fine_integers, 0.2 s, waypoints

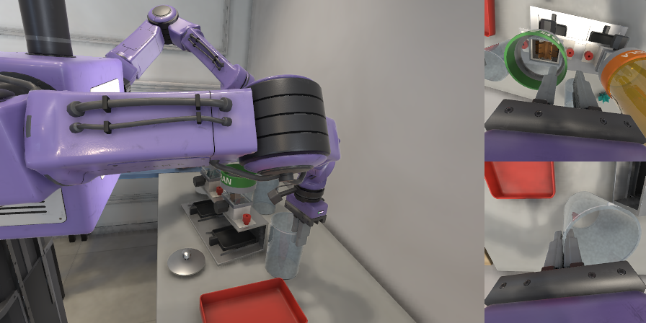R 549 -36 130, 0 0 -100, -28 96 0, 6. L 408 183 275, 0 0 -100, -27 96 0, 30. Base. Camera 253 -525 538, 24 90 -36, 97 -22 8
54935,-3595,13010,-4391,31101,-25,615,40834,18267,27477,-4335,31105,46,2963,0,0,0

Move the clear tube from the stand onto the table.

54945,-3584,13243,-4390,31103,-26,2960,40857,18273,25805,-4333,31109,48,2963,-1,0,-3
